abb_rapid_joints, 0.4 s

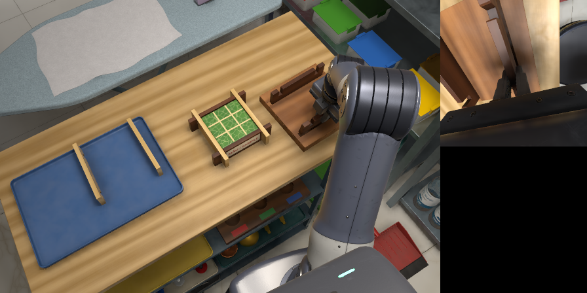R joints 27 40 89 6 45 43, 491 -205 68, 13 1 -99, -95 -28 -13, 12. Torso joints 511. Base. Camera -1 188 1009, 46 -9 -88, -29 -95 -5
MoveAbsJ [27.3,39.8,89.3,5.9,44.7,42.5], vmax, fine, tool0;
g_MoveTo 11.7;
Set_torso [510.5];
Set_base [0.0,0.0,0.0];

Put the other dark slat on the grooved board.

MoveAbsJ [27.8,39.6,91.5,8.4,41.4,40.4], vmax, fine, tool0;
g_MoveTo 0.0;
Set_base [0.1,0.2,0.0];
